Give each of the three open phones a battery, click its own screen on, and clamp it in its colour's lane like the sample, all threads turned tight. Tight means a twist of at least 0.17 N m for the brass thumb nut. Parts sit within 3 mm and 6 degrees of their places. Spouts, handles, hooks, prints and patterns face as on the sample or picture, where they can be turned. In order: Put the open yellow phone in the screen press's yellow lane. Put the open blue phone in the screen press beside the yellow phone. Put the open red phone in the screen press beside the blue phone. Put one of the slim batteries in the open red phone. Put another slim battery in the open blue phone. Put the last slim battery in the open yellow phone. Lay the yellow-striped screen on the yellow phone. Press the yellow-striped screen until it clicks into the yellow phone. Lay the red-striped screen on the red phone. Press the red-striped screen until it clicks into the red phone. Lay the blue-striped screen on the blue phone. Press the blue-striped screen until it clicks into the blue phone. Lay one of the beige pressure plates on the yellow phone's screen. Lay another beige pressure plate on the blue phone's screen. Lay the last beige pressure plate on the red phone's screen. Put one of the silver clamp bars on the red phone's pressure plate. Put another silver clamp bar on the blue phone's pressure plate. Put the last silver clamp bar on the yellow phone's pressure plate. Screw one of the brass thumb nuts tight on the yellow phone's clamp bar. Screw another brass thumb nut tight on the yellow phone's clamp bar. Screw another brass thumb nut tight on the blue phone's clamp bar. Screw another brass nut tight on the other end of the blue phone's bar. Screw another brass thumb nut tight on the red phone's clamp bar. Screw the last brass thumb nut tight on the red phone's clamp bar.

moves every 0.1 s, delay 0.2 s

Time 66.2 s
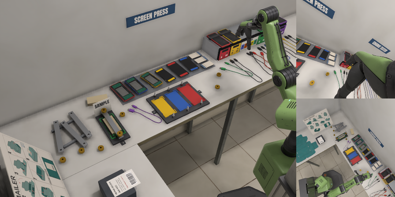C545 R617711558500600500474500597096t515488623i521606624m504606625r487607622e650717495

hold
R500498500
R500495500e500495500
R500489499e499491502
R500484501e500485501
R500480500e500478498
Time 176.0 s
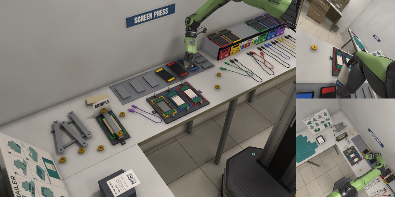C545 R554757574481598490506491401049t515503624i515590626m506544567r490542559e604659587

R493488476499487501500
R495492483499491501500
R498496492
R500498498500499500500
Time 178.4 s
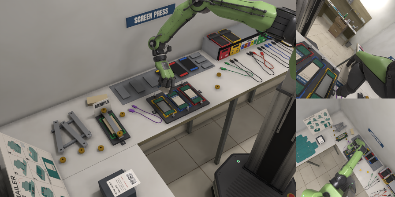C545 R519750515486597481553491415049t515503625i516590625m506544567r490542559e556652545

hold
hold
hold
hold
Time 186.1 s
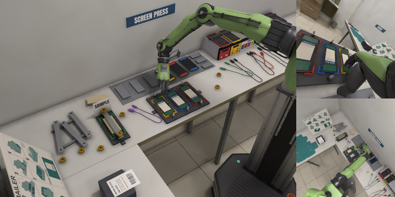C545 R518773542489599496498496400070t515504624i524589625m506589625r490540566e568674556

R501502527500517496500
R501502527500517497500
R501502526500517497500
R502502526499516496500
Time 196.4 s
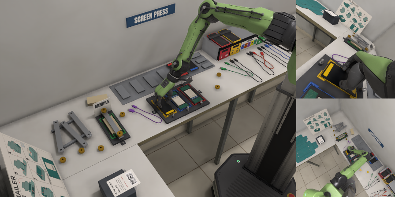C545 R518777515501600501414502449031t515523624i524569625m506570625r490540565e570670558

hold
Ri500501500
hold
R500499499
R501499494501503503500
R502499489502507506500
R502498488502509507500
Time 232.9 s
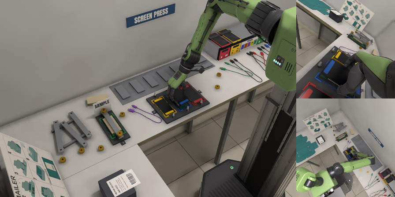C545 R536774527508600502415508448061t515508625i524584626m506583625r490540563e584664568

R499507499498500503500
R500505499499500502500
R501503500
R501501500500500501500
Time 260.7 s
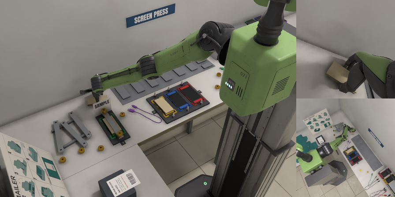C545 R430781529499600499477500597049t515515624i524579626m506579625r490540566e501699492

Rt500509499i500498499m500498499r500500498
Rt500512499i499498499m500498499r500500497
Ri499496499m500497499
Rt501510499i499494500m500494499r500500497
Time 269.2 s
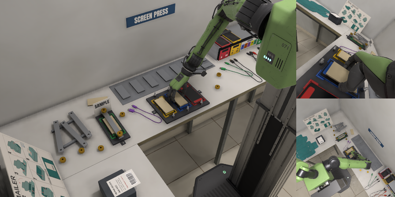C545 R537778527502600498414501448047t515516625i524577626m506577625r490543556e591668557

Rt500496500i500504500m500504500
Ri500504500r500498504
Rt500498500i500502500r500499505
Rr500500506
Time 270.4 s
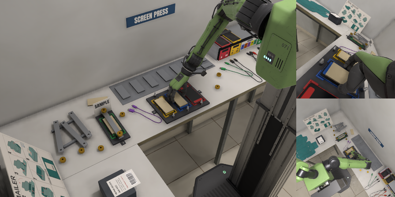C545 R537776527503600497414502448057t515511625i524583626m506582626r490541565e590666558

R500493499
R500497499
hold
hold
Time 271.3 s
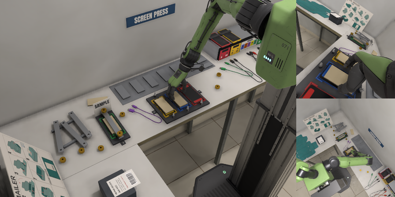C545 R537772527511599498415508448057t515511625i523583626m506582625r490541566e583659561

Ri494512497m502480461
Rt500492498
Rm500499490
Rm500500497
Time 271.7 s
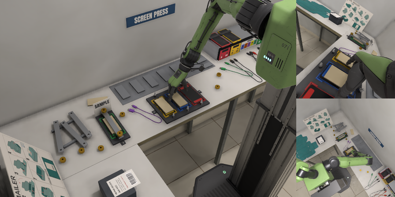C545 R537772527511599498415508448068t515491624i517604625m506545585r490541566e583659561

R499500500t500509501i500496501
R490499502500503500500t500512502i500489502
R480498504500507501500t500513501i500489501
R470498506501511502500t500511498i500486496
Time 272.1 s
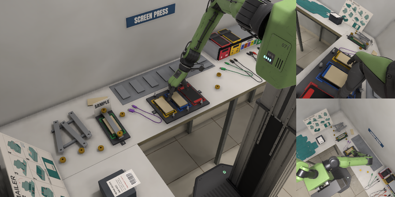C545 R537772527510599498415508448070t515489623i515605624m506544575r490541566e583659561

R465498509501515502500t500510491i500489491
R465499511501517503500t500510489i500490491
R468500511501517504500t500507498i500497501m500500499r500500499
R472501513501516504500t500499500i500498496r500499500
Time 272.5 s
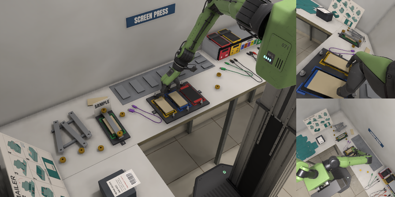C545 R525771530508600497408507462044t515506622i515587622m506544575r490541566e579660560

R475501514501516503500t500500496
R478502515502517503500t500502496i500498498
R479503516502517503500t500507497i500496502m500500497r500500497
R480504516502516503500t500500499i500501500m500500501r500501500
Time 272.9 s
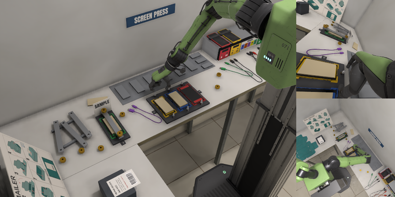C545 R512771536503600497401502487037t515510617i515581616m506544574r490540566e577665558

R481504517502516503500t500501500i500498497m500500501r500501500
R482504517502517503500t500502500i501496497m500500498r500501498
R483503516502516503500t500498498i500501498m500500501r500500501
R486502512501513503500t500500499i500501500m500500501
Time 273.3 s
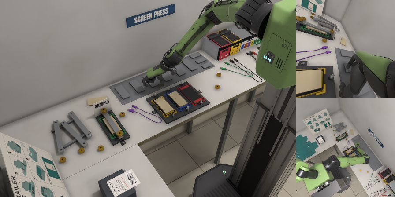C545 R503772544498600500401498512034t515513614i515581615m506543574r490540565e577670555

R490502509501509502500t500497499i500505500
R494501505t500498499i500502499
R498500501501501500500
hold
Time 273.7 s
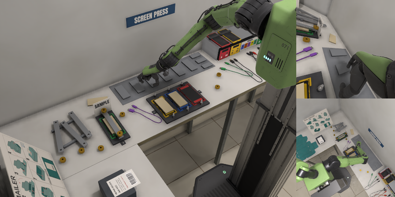C545 R498773549494600502405494530033t515513613i515580614m506543574r490540566e576675552

R500500499500500500500
B501500500
B507500500
B519500500
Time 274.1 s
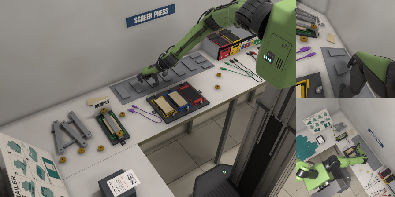C545 R497773550494600503406493532036t515512612i515582613m506544574r490540566e576676551

B533500500
B545500499
B553500499
B559500499
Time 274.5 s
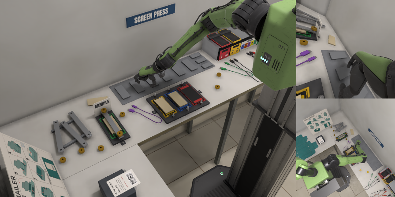C545 R493773548494600503406493532036t515512612i515582613m506544574r490540566e569676547

B560500499
B558500499
B554500499
B546500500
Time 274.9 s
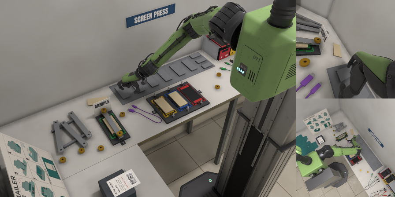C545 R469773533494600503406493533036t515512612i515582613m506544574r490540566e548676535

R501499501 B535500500
B522500500
B509500500
hold
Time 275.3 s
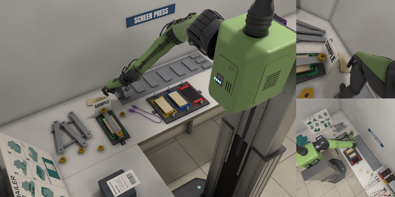C545 R451773523494600503406494533036t515512612i515582613m506544574r490540566e530676525

hold
hold
hold
hold
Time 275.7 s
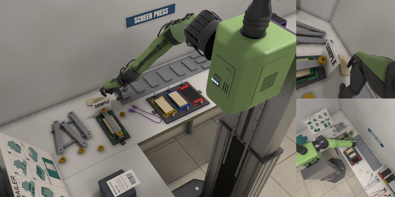C545 R450773522494600503406493533036t515512612i515582613m506544574r490540566e528676523

hold
hold
R497500504500503501500
R492501507501507501500
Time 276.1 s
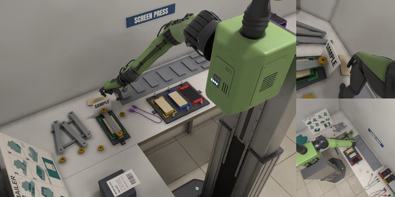C545 R449773522494600503406493533036t515512612i515582613m506544574r490540566e528676523

R487503510502512502500
R485503511502515502500
R485502511502516502500
R484502511501516502500
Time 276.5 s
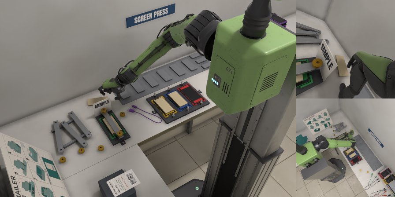C545 R447774524493600505409492539036t515512612i515582613m506544574r490540566e527679521

R484502509501516502500
R485501507501516501500
R486501505501516501500
R486501503500517500500
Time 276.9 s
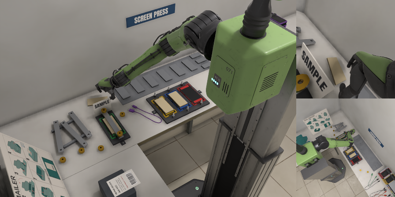C545 R440775530491599509423488563036t515512612i515582613m506544574r490540566e522686514

R487501501500516500500
R488501501499516499500
R490502500498516499500
R492503498498516499500
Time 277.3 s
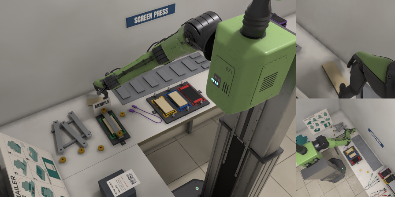C545 R435776531493599511439487578036t515512612i515582613m506544574r490540566e515691506

R494503497497516499500
R495504496497515498500
R497503496497512498500
R499502496498509499500
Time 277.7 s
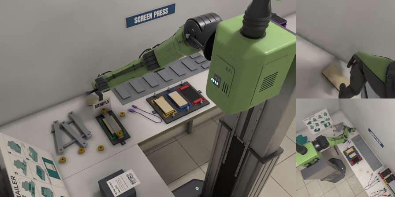C545 R431778531497600509460491591036t515512612i515582613m506544574r490540566e504693496

hold
R500499500500501500500
hold
hold
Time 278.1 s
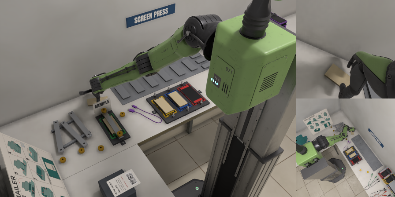C545 R429779529500600505475495597036t515512612i515582613m506544574r490540566e498693490

R500500500
R500502500
R500505500e500505500
hold
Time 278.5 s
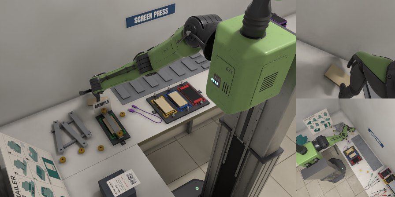C545 R429779529500600505475495597036t515512612i515582613m506544574r490540566e498693490

R500502500
hold
hold
hold
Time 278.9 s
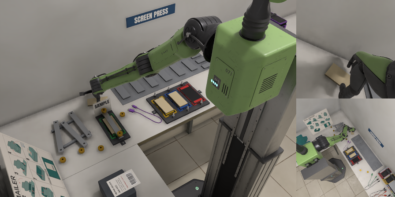C545 R429781529500600505475495597036t515512612i515582613m506544574r490540566e498694490

R500502499499503500500
R500505498498506501500
R500508499497504502500
R501510500497501502500
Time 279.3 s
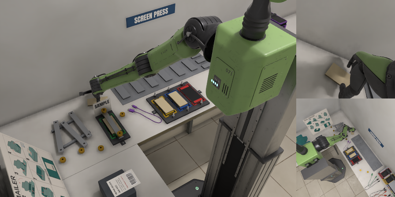C545 R429781529500600504478496598036t515512612i515582613m506544574r490540566e497694489

R501509500497500501500
R501507500498500501500
R500504500499500501500
R500503500499500502500t500502498i500499499
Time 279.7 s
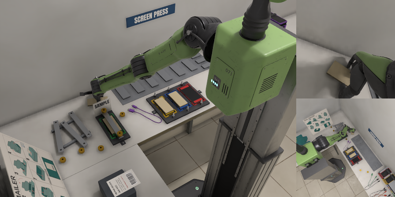C545 R429785529498600500481500598036t515512612i515582613m506544574r490540566e493693486

Rt500504500i500497500m500500499r500500499
R501504500t500505499i500495499m500500497r500500497
R501505500499500501500t500504500
Rm500500497r500500497
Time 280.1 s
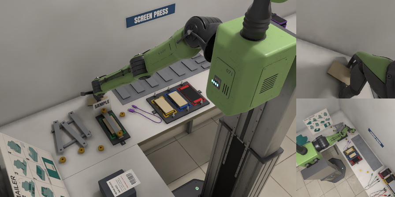C545 R429786529495600498481501598034t515514611i515581612m506544574r490541566e492692485

R502505499t500503500m500500497r500500497
R502505499500499500500m500500497
Ri500498500m500500497r500500497
hold
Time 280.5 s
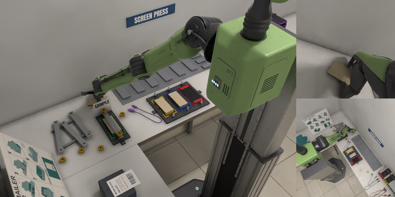C545 R429786529494600498481501598031t515515610i515579611m506544570r490541562e491692484

Rt500503500m500500497r500501498
hold
hold
R502502499
